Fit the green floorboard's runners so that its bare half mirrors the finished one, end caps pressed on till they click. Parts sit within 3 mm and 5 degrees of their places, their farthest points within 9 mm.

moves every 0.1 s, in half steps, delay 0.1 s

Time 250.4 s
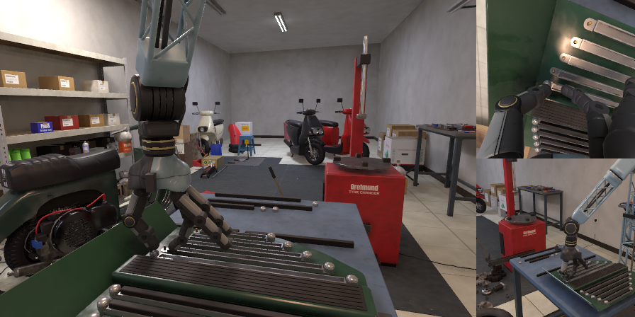C511 R460568378497600500600503499017t500480673i530624657m500520678r470625657e509410322

Rt500494504
R506524501
R504514500500500496500t500493504
R502502501499500497500t500492505e504504493
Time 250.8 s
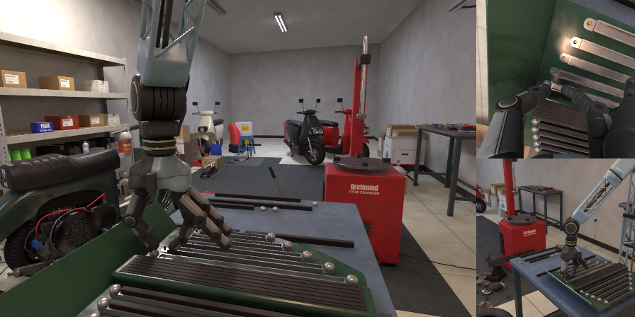C511 R460568378497600500600503499017t500480674i530624657m500520678r470625657e509410322

R502490501
R503480506500500500500t500492504
R520472517t500499500
R542472531t500503498
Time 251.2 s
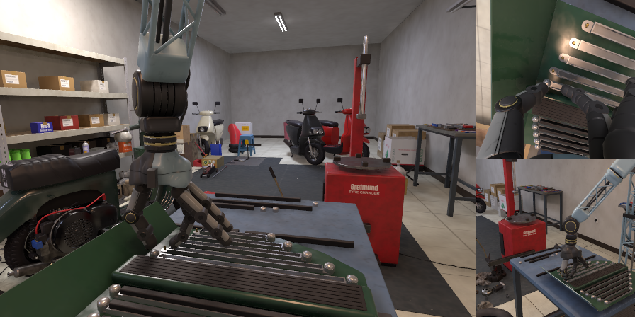C511 R461566378497600500600503499025t500473679i530624657m500520678r470625657e509408321

R567482549e491470525
R584494563499500497500t500503498
R595498569
R595498569e489480546
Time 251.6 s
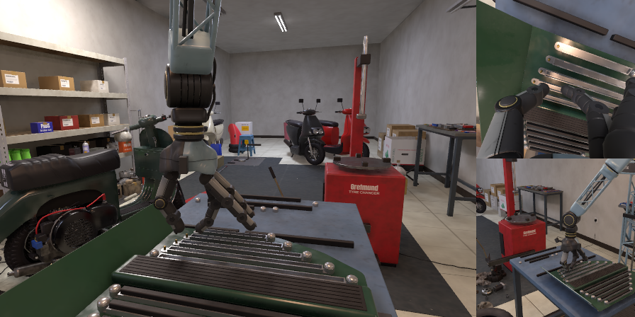C511 R475563388497600500600503499021t500476676i530624657m500520678r470625657e508402325

R597500569e492492545
R598502570501500498500e492500545
R598500570e492502550
R598502570e493506551
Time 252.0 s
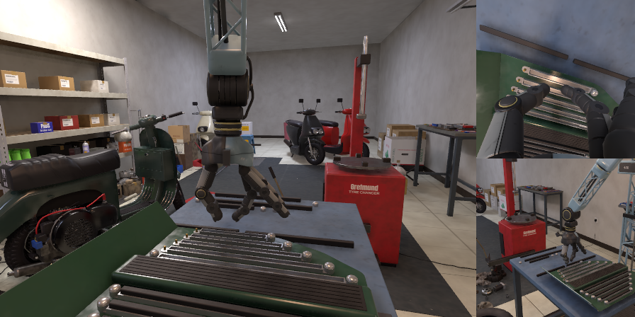C511 R494563402497600500600503499020t500477676i530624657m500520678r470625657e506399335

R596500571499502497500e494510554
R597500569e496520550
R597500569
R598500570501500498500
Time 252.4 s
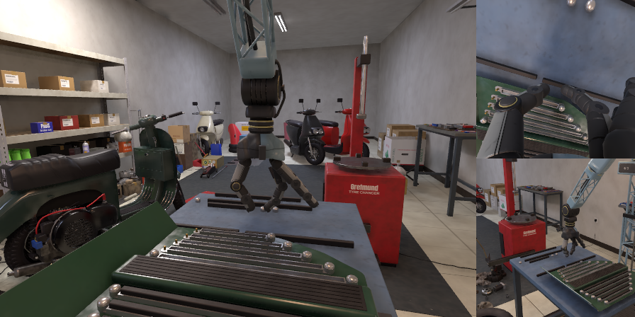C511 R513563416498600500600502498020t500477676i530624657m500520678r470625657e505401346

R598500570e500528559
R598500570e502534556
R596500571501500498500e505538559
R597504569e506538565
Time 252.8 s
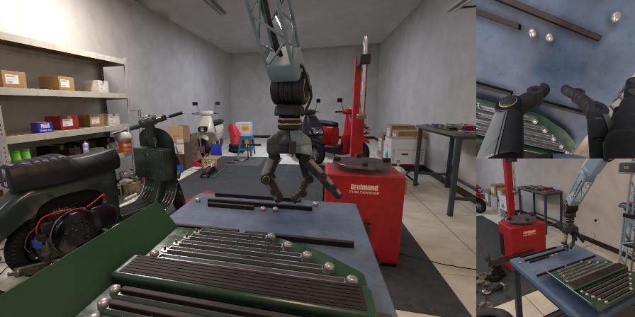C511 R533562430498600500600502499020t500477676i530624657m500520678r470625657e505406357

R593512568e510542571
R589522563499500497500e514552568
R576530554
R559534543
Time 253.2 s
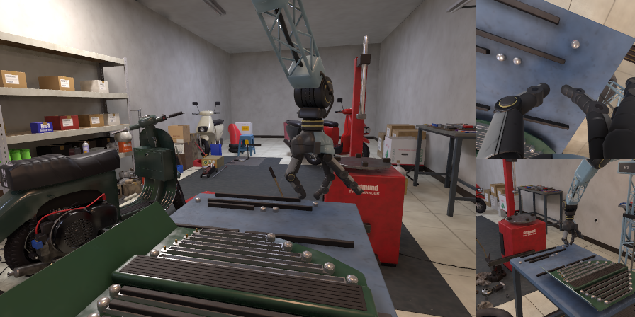C511 R551565444500600499600500499020t500477676i530624657m500520678r470625657e507415371

R540530528
R525522518
R511512508
hold
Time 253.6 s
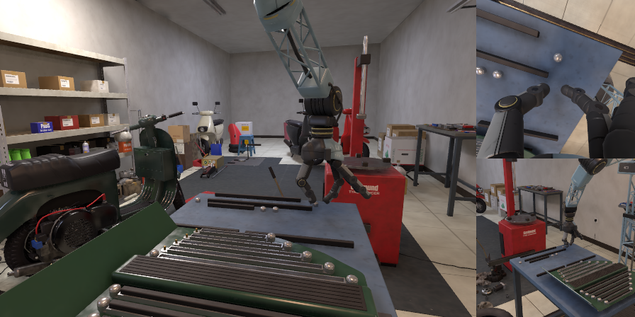C511 R558571449500600499600500499020t500477676i530624657m500520678r470625657e509423380

hold
hold
R502500510
R500502525e504508514
R502504544e508512527
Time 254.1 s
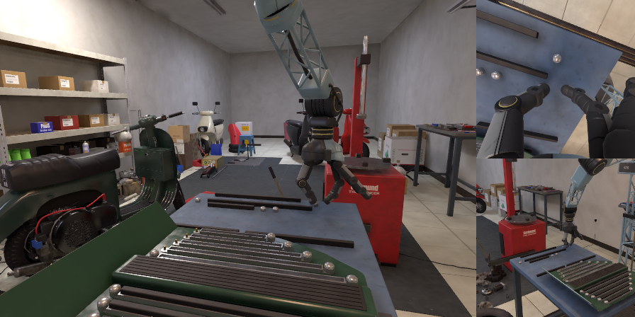C511 R559571450500600500600500499020t500477676i530624657m500520678r470625657e510424380

R502506556e513516539
R502508556
R502512544
R500516525
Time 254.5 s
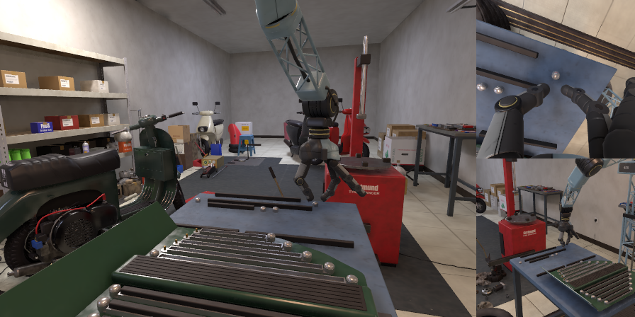C511 R559572459500600499600500499020t500477676i530624657m500520678r470625657e512426387

R501520512
R501524503
R500522500
hold
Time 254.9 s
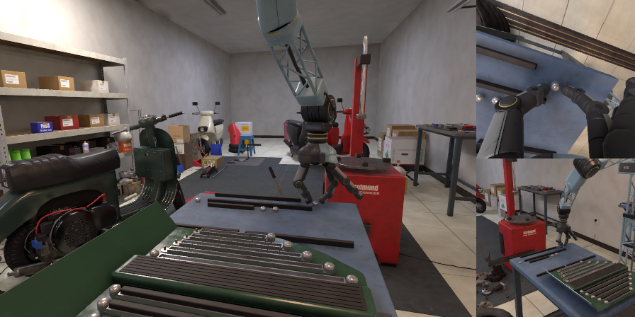C511 R559576463500600499600500499020t500477676i530624657m500520678r470625657e514429391

R500504500
hold
Rm500501500
hold
R500502500t500503500m500497500
